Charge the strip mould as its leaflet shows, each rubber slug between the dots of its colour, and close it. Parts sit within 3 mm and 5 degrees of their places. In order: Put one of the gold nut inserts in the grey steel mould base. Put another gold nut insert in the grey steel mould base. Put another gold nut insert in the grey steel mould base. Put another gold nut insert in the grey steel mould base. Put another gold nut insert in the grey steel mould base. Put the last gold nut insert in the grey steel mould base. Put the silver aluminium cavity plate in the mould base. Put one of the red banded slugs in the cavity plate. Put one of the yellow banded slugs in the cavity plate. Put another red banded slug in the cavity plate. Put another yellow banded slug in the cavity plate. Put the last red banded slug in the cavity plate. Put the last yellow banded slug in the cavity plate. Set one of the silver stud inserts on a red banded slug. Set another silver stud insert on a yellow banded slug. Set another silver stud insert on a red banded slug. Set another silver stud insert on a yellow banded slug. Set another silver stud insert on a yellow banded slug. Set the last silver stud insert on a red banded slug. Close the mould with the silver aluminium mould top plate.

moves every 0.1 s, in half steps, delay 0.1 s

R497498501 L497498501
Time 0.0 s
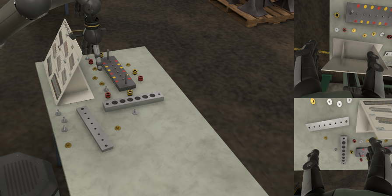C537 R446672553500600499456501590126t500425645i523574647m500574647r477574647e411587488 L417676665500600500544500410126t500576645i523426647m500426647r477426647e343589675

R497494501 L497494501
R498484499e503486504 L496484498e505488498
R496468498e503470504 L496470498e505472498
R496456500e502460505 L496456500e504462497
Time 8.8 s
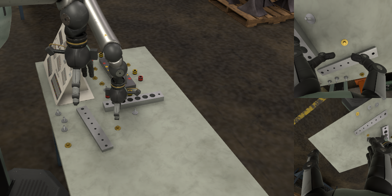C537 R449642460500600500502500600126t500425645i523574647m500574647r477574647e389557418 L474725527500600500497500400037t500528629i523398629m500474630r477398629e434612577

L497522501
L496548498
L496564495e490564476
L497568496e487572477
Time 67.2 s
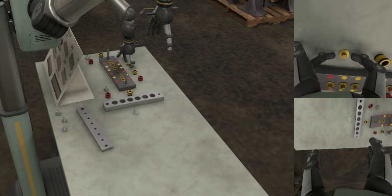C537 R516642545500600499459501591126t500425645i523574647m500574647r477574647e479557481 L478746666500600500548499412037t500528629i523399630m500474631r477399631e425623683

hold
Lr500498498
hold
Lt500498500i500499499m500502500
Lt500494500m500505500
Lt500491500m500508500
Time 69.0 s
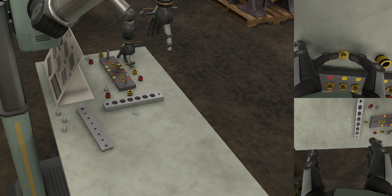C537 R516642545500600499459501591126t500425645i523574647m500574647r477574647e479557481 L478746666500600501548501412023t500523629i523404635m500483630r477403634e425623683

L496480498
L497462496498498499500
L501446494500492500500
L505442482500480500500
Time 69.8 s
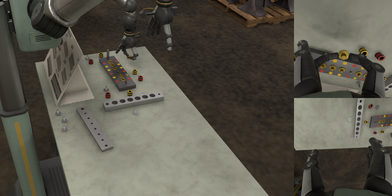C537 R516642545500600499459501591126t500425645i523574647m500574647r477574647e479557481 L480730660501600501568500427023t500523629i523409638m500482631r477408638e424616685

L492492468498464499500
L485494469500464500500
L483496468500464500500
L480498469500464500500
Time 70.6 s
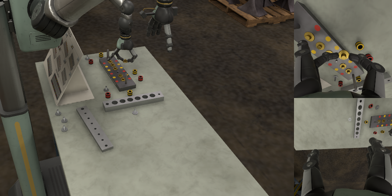C537 R516642545500600499459501591126t500425645i523574647m500574647r477574647e479557481 L474729646500600501596500473023t500523629i523409638m500482631r477408638e423620685

L474500468500462500500
L475500471500464500500
L475500471500464500500
L475502471500466500500e502510496
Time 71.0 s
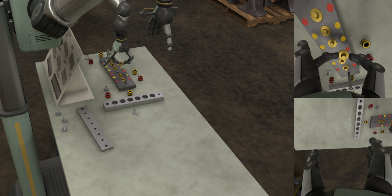C537 R516642545500600499459501591126t500425645i523574647m500574647r477574647e479557481 L469729640500600501600500501023t500523629i523409638m500482631r477408638e423623685

L478504473500470500500e506508494
L483512480500478500500
L489520487500486500500
L494522494498492499500
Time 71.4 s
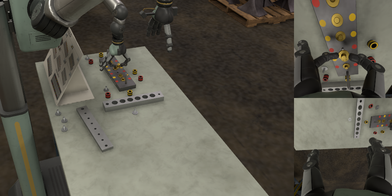C537 R516642545500600499459501591126t500425645i523574647m500574647r477574647e479557481 L465731634500600501598500521023t500523629i523409638m500482631r477408638e423626684

L496520500
L496510503500500500500
L497502501
hold
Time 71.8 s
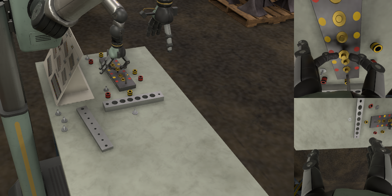C537 R516642545500600499459501591126t500425645i523574647m500574647r477574647e479557481 L464735634500600500597500524023t500523629i523409638m500482631r477408638e423628684

Lt500497499m500506497r500501501
hold
hold
hold
hold
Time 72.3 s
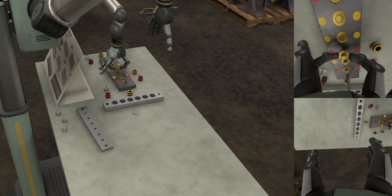C537 R516642545500600499459501591126t500425645i523574647m500574647r477574647e479557481 L464735634500600500597500524023t500523629i523409638m500483630r477409638e423629683

hold
L497504501
L498508504
L498510504
L497510501
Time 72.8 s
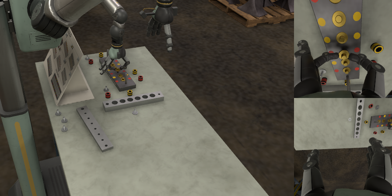C537 R516642545500600499459501591126t500425645i523574647m500574647r477574647e479557481 L464736634500600500597500523023t500523629i523409638m500483630r477409639e423629683

L496510498
L498508499
L497508501
L497508501
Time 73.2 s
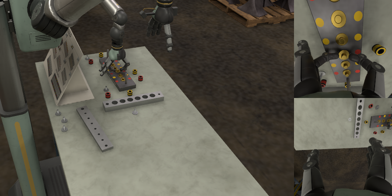C537 R516642545500600499459501591126t500425645i523574647m500574647r477574647e479557481 L464738634500600500597500523023t500523629i523409638m500483630r477409639e423630683

hold
hold
hold
Lt500498500m500503499
Lt500499500m500501500
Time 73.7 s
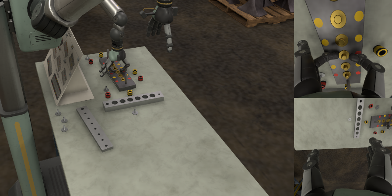C537 R516642545500600499459501591126t500425645i523574647m500574647r477574647e479557481 L464740635500600500597500523023t500523629i523409638m500483630r477409639e423631683

Lt500501500m500499500
hold
Lt500502500m500498500
L498494499t500504500i500495497m500494500r500495496
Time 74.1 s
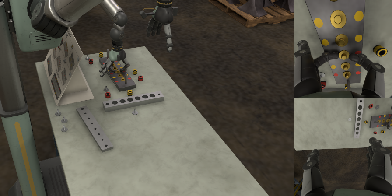C537 R516642545500600499459501591126t500425645i523574647m500574647r477574647e479557481 L464740635500600500597500523024t500523629i523409638m500482630r477409639e423631683

L498478499t500506500i500494495m500492500r500492494
L497460501t500504500i500492493r500492494
L497450501t500502500i500493494r500495496
L497450501499500502500m500498500r500496496
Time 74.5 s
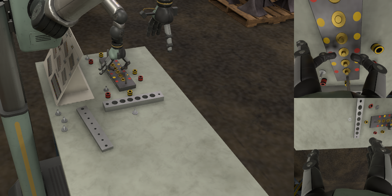C537 R516642545500600499459501591126t500425645i523574647m500574647r477574647e479557481 L464737634500600500597500523034t500527629i523406637m500476630r477406636e422629684

L497468501i500494495r500495496
Li500494495
L498498499i500493494r500497497
Li500496496
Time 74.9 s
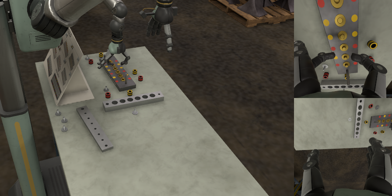C537 R516642545500600499459501591126t500425645i523574647m500574647r477574647e479557481 L464729635500600500597500523037t500529629i523402634m500474630r477399631e422625685

hold
Lt500505506i500503503m500494506r500503503
Lt500517514i500512509m500480514r500512509
Lt500534517i500522515m500464516r500522515
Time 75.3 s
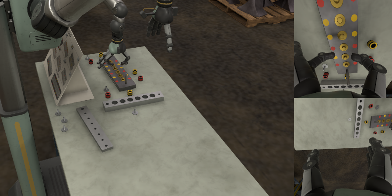C537 R516642545500600499459501591126t500425645i523574647m500574647r477574647e479557481 L464728635499600500597501523040t500530630i523398630m500472632r477398630e422625685

Lt500539510i500524514m500461509r500524514
Lt500528503
Lt500517498
hold
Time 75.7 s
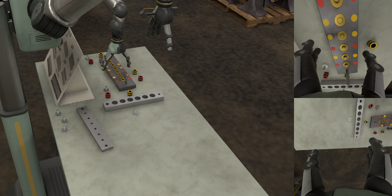C537 R516642545500600499459501591126t500425645i523574647m500574647r477574647e479557481 L464729635499600500597500523122t500568647i523423646m500429647r477423645e422625685

hold
L507498488500490500500t500499500i500503500m500501500r500503500
L513498475500478500500t500494500i500506500m500505500r500506500
L519498465501470498500t500491500i500508500m500508500r500508500
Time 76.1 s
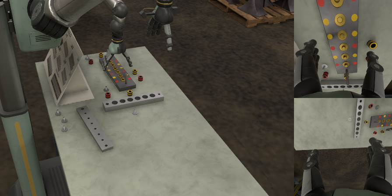C537 R516642545500600499459501591126t500425645i523574647m500574647r477574647e479557481 L465728634500600500596501526126t500575645i523426647m500427647r477426647e423625684

L523496460501466498500t500490500i500509500m500510500r500509500
L524496459500466500500t500491500i500510500m500510500r500510500e534504466
L524496459500466500500t500492499i500510499m500510499r500510499e539494462
L523496458500464500500t500494499i500510499m500510499r500511499e539488460
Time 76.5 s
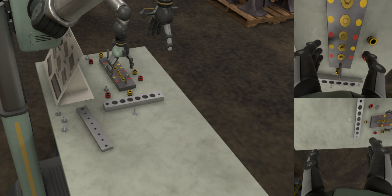C537 R516642545500600499459501591126t500425645i523574647m500574647r477574647e479557481 L470728625500600500587500549108t500564646i523438647m500438647r477438647e429627678

L523498458500464500500t500494500i500510500m500510500r500511500e534494461
L522498459500466500500t500494500i500505500m500505500r500506500
L520496458498466499500t500492500i500506500m500505500r500506500
L518496457499464497500t500491500i500505500m500505500r500504500e527500462
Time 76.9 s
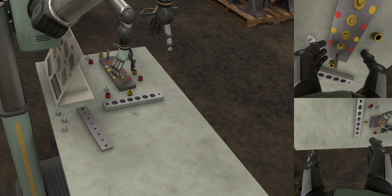C537 R516642545500600499459501591126t500425645i523574647m500574647r477574647e479557481 L476728616500600500571500570090t500557645i523450647m500450647r477450646e437626669

L518498457501464498500t500501500i500501500m500501500r500501500e530494457
L519496456500466500500t500498500i500503500m500503500r500504500e528498456
L519496456500466500500t500500499i500502500r500502500e523506458
L516496457500464500500t500495499r500501500e523500458
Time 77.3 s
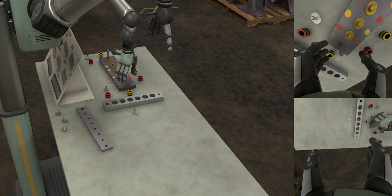C537 R516642545500600499459501591126t500425645i523574647m500574647r477574647e479557481 L480728607500600500549500587082t500553645i523453646m500453647r477454646e442626661

L514498457500464500500t500497500i500501500r500501500e523492456
L514498457500466500500t500494500i500503500m500503500r500502500e522496455
L515496456499466497500t500497500i500501500m500501500r500499500
L511496454498464499500t500497500i500501500m500501500r500501500
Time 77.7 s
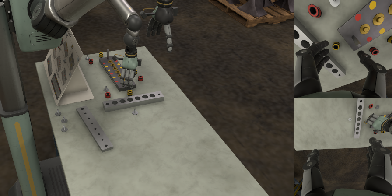C537 R516642545500600499459501591126t500425645i523574647m500574647r477574647e479557481 L484727598500600501528500596077t500549645i523455646m500455646r477455646e447626651

L510498456500464500500t500499500i500499500m500499500r500499500e515504454
L510498456500464500500e517492450
L509496453500466500500e516496449
L507496454500466500500
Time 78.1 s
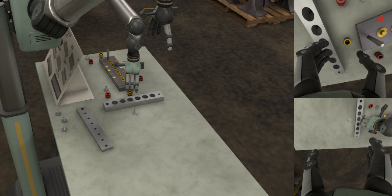C537 R516642545500600499459501591126t500425645i523574647m500574647r477574647e479557481 L487727588500600500501500600073t500546645i523456646m500456646r477456646e450626642

L505498457501466498500
L503498465501472498500
L501498473498480499500
L500498479498486499500
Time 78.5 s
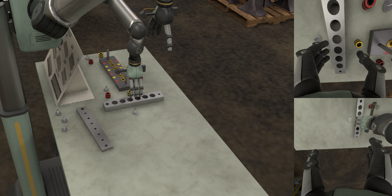C537 R516642545500600499459500591126t500425645i523574647m500574647r477574647e479557481 L489727578500600501475499597073t500546645i523455646m500455646r477455646e452628633

L499498486500490500500
L498498492500492500500
L498498495
L498498499500498500500
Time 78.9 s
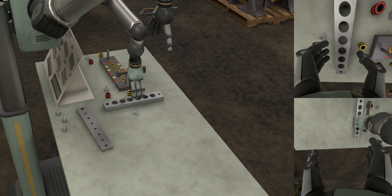C537 R516642545500600499459501591126t500425645i523574647m500574647r477574647e479557481 L490727574500600500465500594073t500546645i523455646m500455646r477455646e452629630

hold
L497498501
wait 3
L496498503
hold
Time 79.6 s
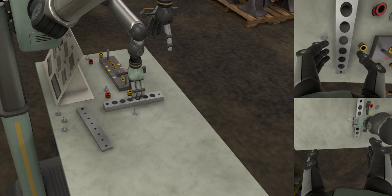C537 R516642545500600499459500591126t500425645i523574647m500574647r477574647e479557481 L490727573500600500464499593073t500546645i523455646m500455646r477455646e452629629

L496498503
hold
hold
L497520501
L498544504
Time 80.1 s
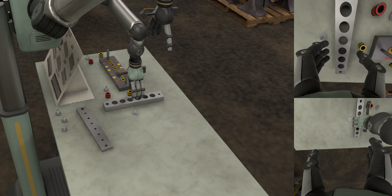C537 R516642545500600499459500591126t500425645i523574647m500574647r477574647e479557481 L490727573500600500464500593073t500546645i523455646m500455646r477455646e452629630

L498550504
L497544501499500497500
L497534501
L497522501
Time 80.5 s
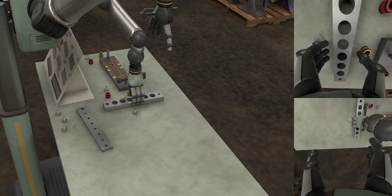C537 R516642545500600499459500591126t500425645i523574647m500574647r477574647e479557481 L490736574500600500463499593074t500546645i523455646m500455646r477455646e451635628

L497510501
hold
hold
hold
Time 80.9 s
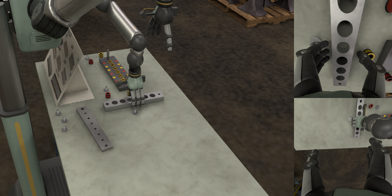C537 R516642545500600499459500591126t500425645i523574647m500574647r477574647e479557481 L490740574500600500464500593074t500546645i523455646m500455646r477455646e450637627

Lt500497500i500504500m500504500r500504500
Lt500495500i500505500m500505500r500505500
Lt500495500i500505500m500505500r500505500
Lt500495500i500505500m500505500r500505500
Lt500495500i500505500m500505500r500505500
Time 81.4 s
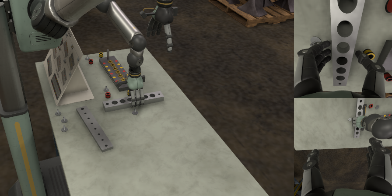C537 R516642545500600499459500591126t500425645i523574647m500574647r477574647e479557481 L490740574500600500464500593066t500543645i523459646m500460646r477459646e450637627

Lt500495500i500505500m500505500r500505500
Lt500495500i500505500m500505500r500505500
Lt500495500i500505500m500505500r500505500
Lt500495500i500505500m500505500r500505500
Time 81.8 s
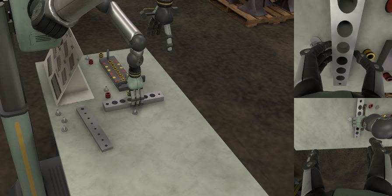C537 R516642545500600499459500591126t500425645i523574647m500574647r477574647e479557481 L490740574500600500464500593054t500537645i523466647m500466647r477466646e450637627

Lt500495500i500501500m500499500r500499500
Lt500495500i500499500m500499500r500499500
Lt500491498i500505499m500506499r500505499
Lt500482495i500512498m500513498r500512498
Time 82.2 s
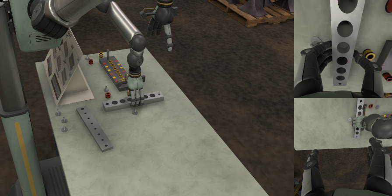C537 R516642545500600500459500591126t500425645i523574647m500574647r477574647e479557481 L490740574500600500464500593050t500534645i523466647m500466647r477466647e450637627

Lt500474491i500517496m500517496r500517496
Lr500516497
Lt500474491i500517496m500517496r500517496
Li500516497r500516497
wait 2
L496486503
L495472504500502500500
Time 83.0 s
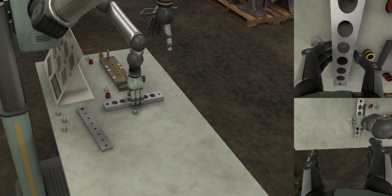C537 R516642545500600499459500591126t500425645i523574647m500574647r477574647e479557481 L490740574500600500464500593046t500532645i523468647m500468646r477468646e450637627

L492452507500508500500
L481440515500514500500
L468434531500524500500e502454551
L457440543500532500500e502434560
